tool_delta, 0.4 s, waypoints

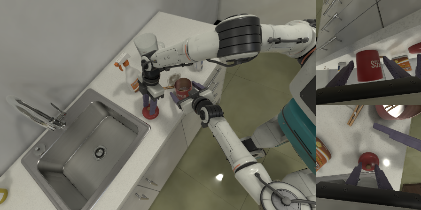R -187 681 383, -28 94 -19, 57 0 -82, 45. L -27 689 470, -36 50 79, -91 0 -41, 105. Camera 1554, -18 85 49, 98 21 0

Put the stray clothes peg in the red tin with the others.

R507493459501502503500 L473500463
